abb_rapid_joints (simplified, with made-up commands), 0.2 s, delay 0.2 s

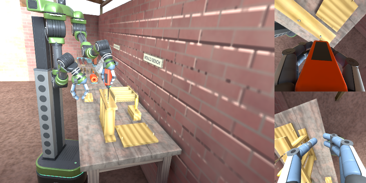R joints 56 2 131 37 -104 129, 348 -503 341, 6 -11 -99, -98 -19 -4, 16, tips 0 -17 146, 12 16 147, -12 16 147. L joints -58 60 50 -14 -72 -161, 503 -395 426, 0 2 -100, 79 -61 -1, 35, tips 0 27 145, 12 -25 146, -12 -25 146. Torso joints 749. Base. Camera 720 -1508 745, -2 95 -31, 100 5 8
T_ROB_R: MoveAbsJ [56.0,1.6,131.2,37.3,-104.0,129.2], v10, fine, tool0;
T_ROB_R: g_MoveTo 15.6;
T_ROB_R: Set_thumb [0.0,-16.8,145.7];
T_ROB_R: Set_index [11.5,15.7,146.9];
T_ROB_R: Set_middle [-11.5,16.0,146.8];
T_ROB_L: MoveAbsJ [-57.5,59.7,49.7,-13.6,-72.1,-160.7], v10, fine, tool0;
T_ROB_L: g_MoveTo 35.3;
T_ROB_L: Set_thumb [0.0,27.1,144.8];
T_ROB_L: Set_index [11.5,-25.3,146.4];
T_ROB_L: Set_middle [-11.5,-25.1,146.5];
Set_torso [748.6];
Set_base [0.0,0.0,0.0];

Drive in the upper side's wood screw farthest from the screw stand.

T_ROB_R: g_MoveTo 15.9;
T_ROB_R: Set_thumb [0.0,-17.1,145.8];
T_ROB_R: Set_index [11.5,15.1,146.9];
T_ROB_R: Set_middle [-11.5,16.4,146.9];
T_ROB_L: MoveAbsJ [-57.5,59.3,49.3,-13.7,-71.2,-160.5], v20, fine, tool0;
T_ROB_L: g_MoveTo 20.8;
T_ROB_L: Set_thumb [0.0,-6.9,129.8];
T_ROB_L: Set_index [11.5,1.5,135.5];
T_ROB_L: Set_middle [-11.5,1.8,135.6];
Set_base [0.1,0.1,0.0];
